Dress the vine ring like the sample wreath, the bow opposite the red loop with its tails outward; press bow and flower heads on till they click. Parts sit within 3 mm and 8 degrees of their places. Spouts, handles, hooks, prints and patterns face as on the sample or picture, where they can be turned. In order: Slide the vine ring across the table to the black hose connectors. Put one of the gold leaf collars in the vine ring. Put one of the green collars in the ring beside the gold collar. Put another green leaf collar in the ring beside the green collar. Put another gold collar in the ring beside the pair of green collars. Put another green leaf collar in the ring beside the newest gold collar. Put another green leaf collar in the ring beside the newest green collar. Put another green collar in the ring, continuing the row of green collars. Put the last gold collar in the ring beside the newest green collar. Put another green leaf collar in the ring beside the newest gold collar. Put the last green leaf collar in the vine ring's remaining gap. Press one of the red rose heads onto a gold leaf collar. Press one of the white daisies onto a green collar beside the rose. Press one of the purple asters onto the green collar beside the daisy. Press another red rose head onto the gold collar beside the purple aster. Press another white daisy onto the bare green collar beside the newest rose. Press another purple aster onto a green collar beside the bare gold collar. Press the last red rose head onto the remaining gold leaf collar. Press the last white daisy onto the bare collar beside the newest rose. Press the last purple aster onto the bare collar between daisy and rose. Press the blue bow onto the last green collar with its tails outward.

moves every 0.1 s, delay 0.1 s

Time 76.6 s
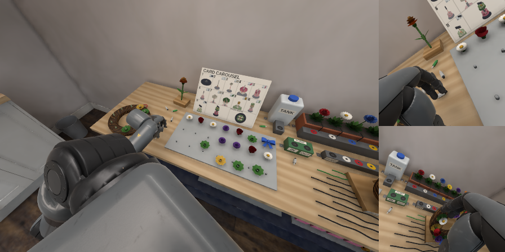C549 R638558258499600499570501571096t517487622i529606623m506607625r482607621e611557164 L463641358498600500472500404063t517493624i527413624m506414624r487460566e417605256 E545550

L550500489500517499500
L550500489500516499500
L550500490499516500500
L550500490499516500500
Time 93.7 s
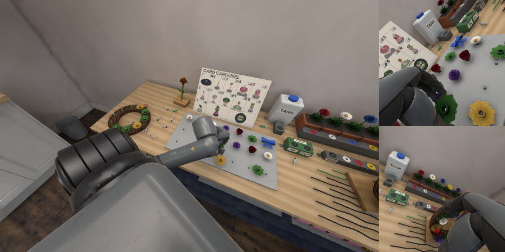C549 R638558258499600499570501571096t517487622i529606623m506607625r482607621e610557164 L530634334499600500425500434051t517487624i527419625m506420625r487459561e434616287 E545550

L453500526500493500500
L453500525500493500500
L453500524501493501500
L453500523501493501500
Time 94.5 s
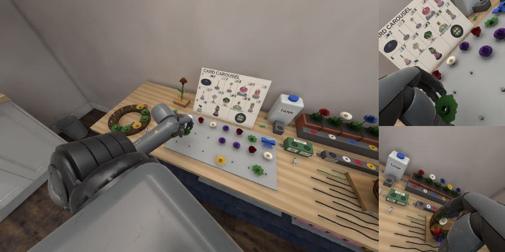C549 R638558258499600499570501571096t517487622i529606623m506607625r482607621e610557164 L491634354499600500440500420051t517487624i527419625m506420625r487459561e416606274 E545550

L451500520500492500500
L450500519500492500500
L450500519501492500500
L449500519500492501500
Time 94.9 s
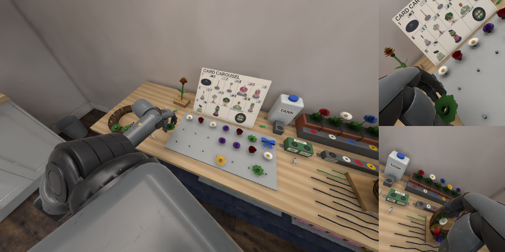C549 R638558258499600499570501571096t517487622i529606623m506607625r482607621e610557164 L469634362499600500449499414051t516487624i527420625m506420624r487459561e411601268 E545550

L449500518500492501500
L450500517500492501500
L449500516500492500500
L449500515501493500500
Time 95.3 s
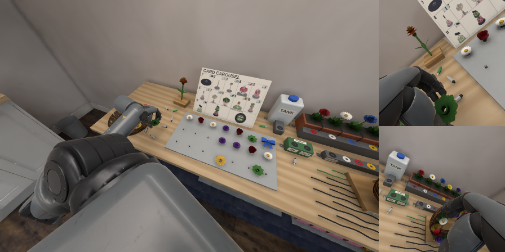C549 R638558258499600499570501571096t517487622i529606623m506607625r482607621e610557164 L444634371499600499462499408051t516487624i527420625m506420624r487459561e407597265 E545550

L449500514501493501500
L448500514500493501500
L449500514500493500500
L448500513500493500500
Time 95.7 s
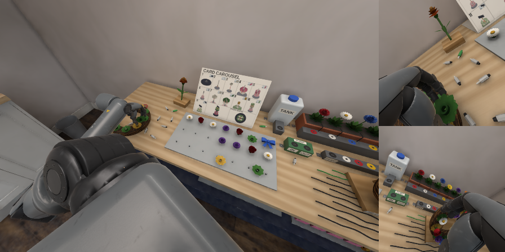C549 R638558258499600499570501571096t517487622i529606623m506607625r482607621e610557164 L421634377499600500471499404051t516487624i527420625m506420624r487459561e405594266 E545550

L448500512500493500500
L448500511500494501500
L448500510501494501500t501496500
L448500510501494500500
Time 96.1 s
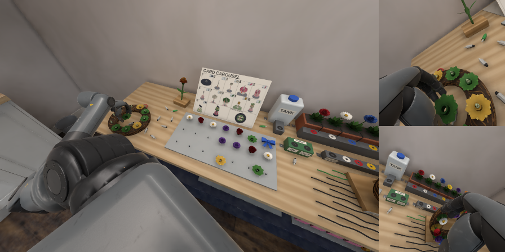C549 R638558258499600499570501571096t517487622i529606623m506607625r482607621e611557164 L401634381498600499479499402051t516487624i527420625m506420624r487459561e403592269 E545550

L448501509500495500500
L449503508500495501500
L455505507500496501500
L463506506500496500500
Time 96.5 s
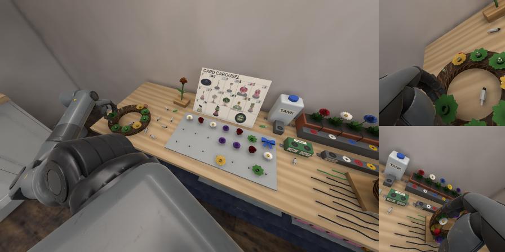C549 R638558258499600499570501571096t517487622i529606623m506607625r482607621e611557164 L379635384499600499487499401051t516487624i527420625m506420624r487459561e401589276 E545550

L476507503
L487507501501499501500
L494504500
hold
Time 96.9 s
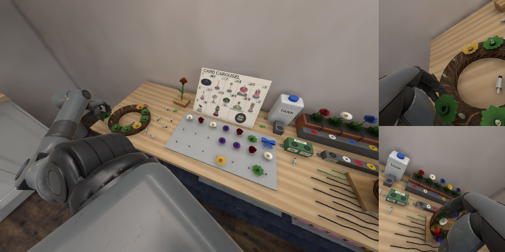C549 R638558258499600499570501571096t517487622i529606623m506607625r482607621e611557164 L369638386499600500490499401051t516487624i527420625m506420624r487459561e401587281 E545550

hold
hold
L503505500
L506511499
L507517498
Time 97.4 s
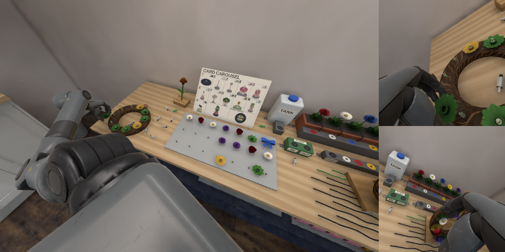C549 R638558258499600499570501571096t517487622i529606623m506607625r482607621e611557164 L370639386498600500490499401051t516487624i527420625m506420624r487459561e402588281 E545550

L506521498
L503519499
L501515500
L500513500
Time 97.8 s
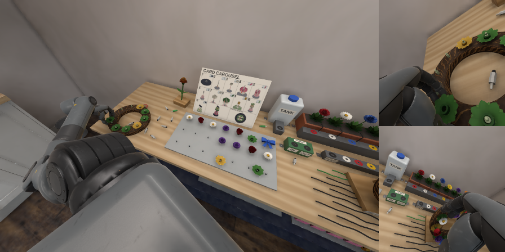C549 R638558258499600499570501571096t517487622i529606623m506607625r482607621e610557164 L372646385498600500490499401051t516487624i527420625m506420624r487459561e403591280 E545550

L500511500t501497500
Lt500499500i500501500m500501500
Lt500501500i500499500m500499500
L500500500t500501500i500498500m500498500
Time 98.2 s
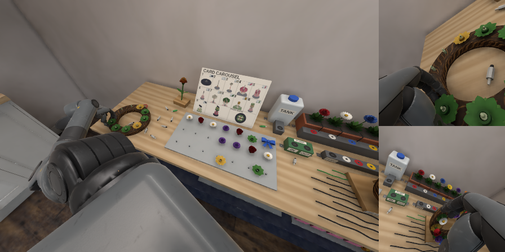C549 R638558258499600499570501571096t517487622i529606623m506607625r482607621e611557164 L372651385498600500490499401051t517488624i527420625m506420624r487459561e404592281 E545550

Lt500502500i500498500m500497500
Lt500503500i500497500m500497500
hold
Lr500500501
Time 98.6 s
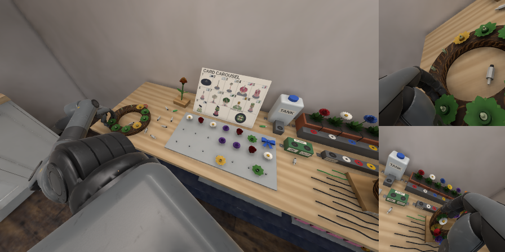C549 R638558258499600499570501571096t517487622i529606623m506607625r482607621e611557164 L372651385498600500490499401057t516490624i527417625m506417624r487459561e404592281 E545550

Lm500499500
hold
Lr500501502
Lr500501503
Lr500501503
L500499500r500500503
L500494500500501500500
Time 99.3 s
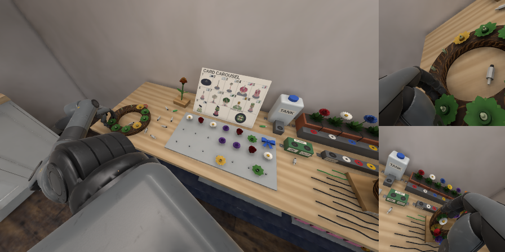C549 R638558258499600499570501571096t517487622i529606623m506607625r482607621e611557164 L372651385498600500490499401059t516491624i527416625m506416624r487460565e404592281 E545550

L501487500
L505477500500501500500
L511470500500502500500
L523468500499503500500
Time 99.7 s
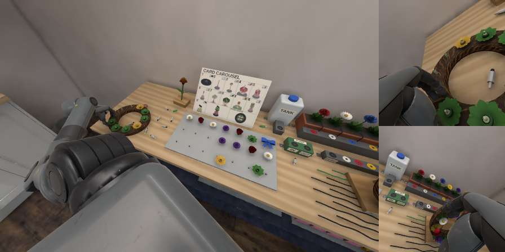C549 R638558258499600499570501571096t517487622i529606623m506607625r482607621e611557164 L373645385498600500488499401059t516491624i527416625m506416624r487460567e403591280 E545550

L536470500499504500500e494493489
L545477500500505500500
L550485499500505500500t500502500i500498500m500498501
L552492498500505499500
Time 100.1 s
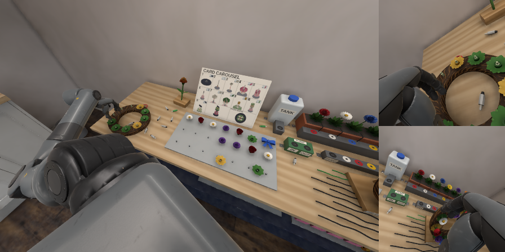C549 R638558258499600499570501571096t517487622i529606623m506607625r482607621e611557164 L387633386498600500483499401059t516491624i527416625m506416624r487460567e401588276 E545550

L552496497500505499500m500498500
L552499496500505499500
L553499495500506500500
L553500493499506500500
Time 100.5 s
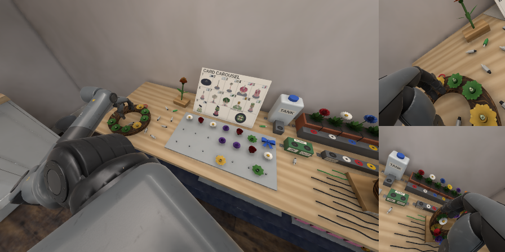C549 R638558258499600499570501571096t517487622i529606623m506607625r482607621e611557164 L412630384498600500475500403063t516493624i527414625m506414625r487460567e403592273 E545550

L553500491499506499500
L552500490500506499500
L551500489500506500500
L551500487500507500500
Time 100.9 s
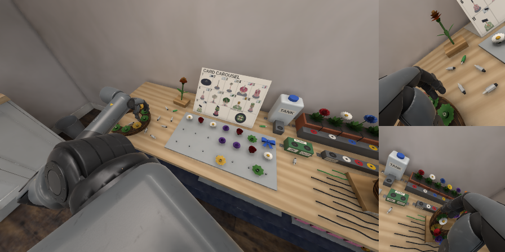C549 R638558258499600499570501571096t517487622i529606623m506607625r482607621e610557164 L435630380498600500466499406063t516493624i527414625m506413625r487460567e405594273 E545550

L551500486500507500500
L550500485500507499500
L550500483500507499500
L549500482500507500500
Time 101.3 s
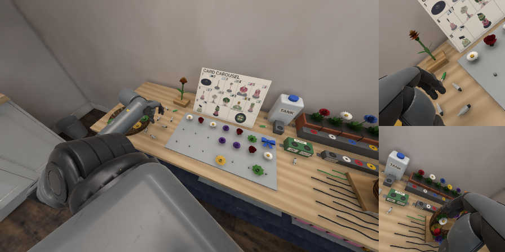C549 R638558258499600499570501571096t517487622i529606623m506607625r482607621e610557164 L458630374498600500457500410063t516493624i527414625m506413625r487460567e408598275 E545550

L549500481499507500500
L548500479499507500500
L547500477500506500500
L547500476500506499500
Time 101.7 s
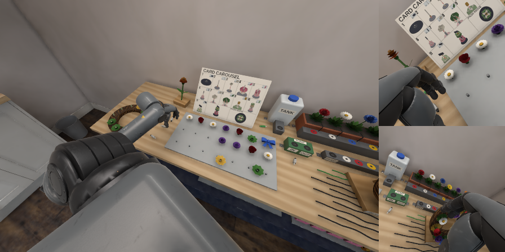C549 R638558258499600499570501571096t517487622i529606623m506607625r482607621e610557164 L476630367498600500449499414063t516493624i527414625m506413625r487460567e410600278 E545550

L547500475500507499500
L545500474500507500500
L545500473500506500500
L543500472499506500500
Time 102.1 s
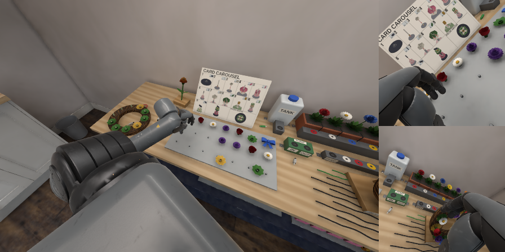C549 R638558258499600499570501571096t517487622i529606623m506607625r482607621e611557164 L499630355498600501440499420063t516493624i527414625m506413625r487460567e417605285 E545550

L543500470499506499500
L542501469500506499500
L542503468500505500500
L541506467500505500500
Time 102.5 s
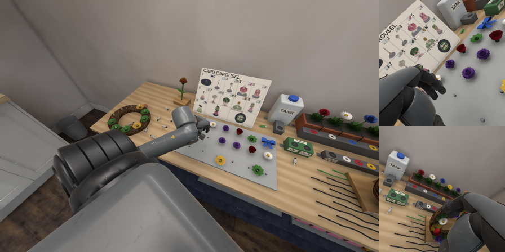C549 R638558258499600499570501571096t517487622i529606623m506607625r482607621e611557164 L519631342498600501433500426063t516493624i527414625m506413625r487460567e426610290 E545550

L539510468499505500500
L536517469499504499500
L531524471500504499500
L523528478500504500500
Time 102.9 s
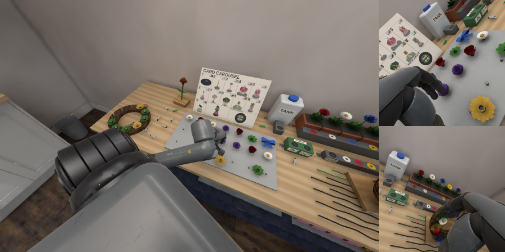C549 R638558258499600499570501571096t517487622i529606623m506607625r482607621e610557164 L535637328498600501428499430063t516493624i527414625m506413625r487460567e435615291 E545550

L514529486500503500500
L507524493
L502517498499501499500
L500509500
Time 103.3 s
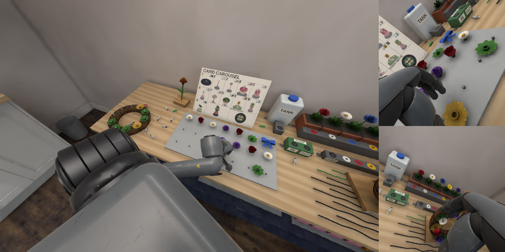C549 R638558258499600499570501571096t517487622i529606623m506607625r482607621e610557164 L541647322498600501426499433063t516493624i527414625m506413625r487460567e437616290 E545550

hold
hold
hold
L500505500
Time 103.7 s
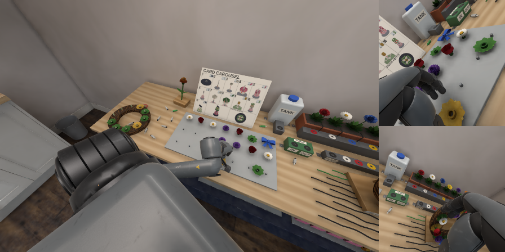C549 R638558258499600499570501571096t517487622i529606623m506607625r482607621e610557164 L541649322499600500426499433063t516493624i527414625m506413625r487460567e436616289 E545550

L500512500
L500514500
L500513500
L500508500
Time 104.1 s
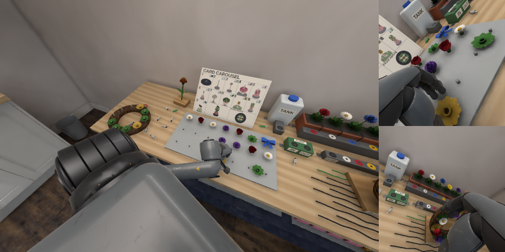C549 R638558258499600499570501571096t517487622i529606623m506607625r482607621e610557164 L541655322499600500425499433063t516493624i527414625m506413625r487460567e436616288 E545550

hold
hold
Lt500498500i500502500m500503500
Lt500493500i499507500m500505500
Lt500490500i499509500m500505500
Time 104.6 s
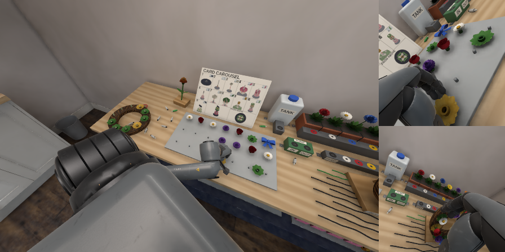C549 R638558258499600499570501571096t517487622i529606623m506607625r482607621e610557164 L541655322499600500425499433058t516491624i527417625m506416625r487460567e436616288 E545550

Lt500496500i500504500m500505500
Lt501502500i500499500m500505500
Lt501500500i500501500m500501500
Lt501496500i500503500r500500498
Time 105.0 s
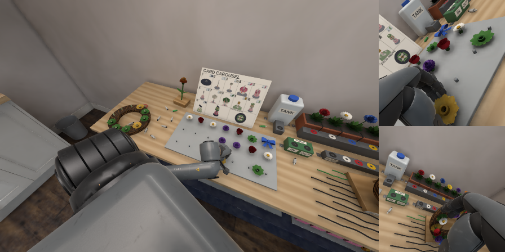C549 R638558258499600499570501571096t517487622i529606623m506607625r482607621e610557164 L541655322499600500425499433053t517489624i527419625m506421625r487460567e436616288 E545550

Lr500500497
Lt500495500m500501500
Lr500500497
Lt499496499
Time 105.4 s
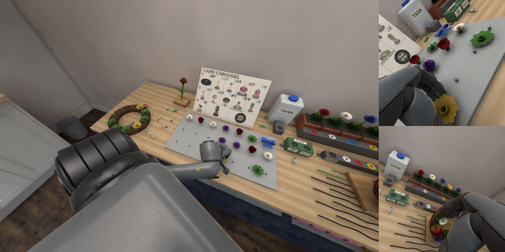C549 R638558258499600499570501571096t517487622i529606623m506607625r482607621e610557164 L541655322499600500425499433051t517487624i527420625m506420625r487460564e436616288 E545550

Li500503499r500499498
hold
L500499500
L500494500
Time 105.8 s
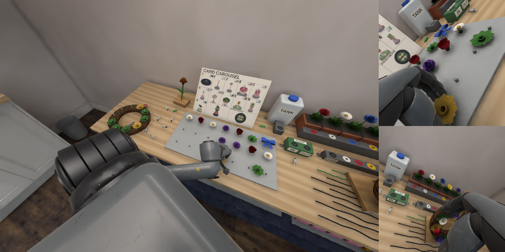C549 R638558258499600499570501571096t517487622i529606623m506607625r482607621e610557164 L541655322499600500425499433050t516487623i527421624m506420625r487459562e436616288 E545550

L499487500501499500500
L496477502501497500500e500498505
L493470506500496500500
L483466513500494500500
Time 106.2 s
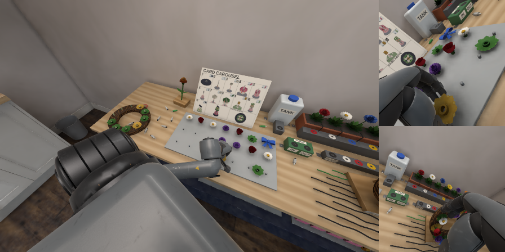C549 R638558258499600499570501571096t517487622i529606623m506607625r482607621e610557164 L540648323499600501427500431050t516487623i527421624m506420625r487459562e436616289 E545550

L473468520500492500500
L465474526500490500500
L461483529500490500500
L459491530500490500500
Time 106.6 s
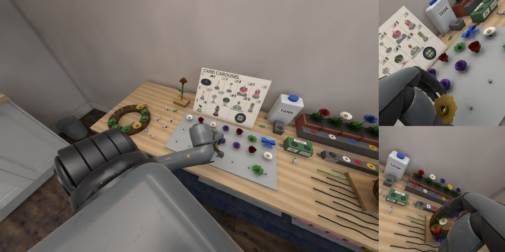C549 R638558258499600499570501571096t517487622i529606623m506607625r482607621e610557164 L525635334499600501438500421050t516487623i527421624m506420625r487459562e429613288 E545550

L458495530500489500500
L457498530500488501500
L457499529500488501500
L456500529500487500500t502496500i500502500m500502499
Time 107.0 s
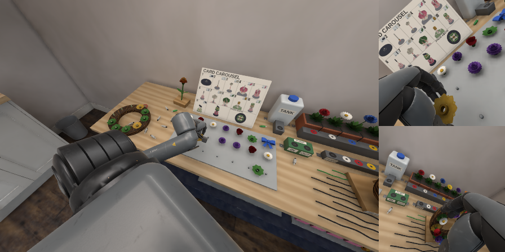C549 R638558258499600499570501571096t517487622i529606623m506607625r482607621e610557164 L509634346499600500451500413050t516487623i527421624m506420625r487459562e422609283 E545550

L456500528501487500500
L454500527501486501500
L454500526500486501500e490493490
L454500526500486500500
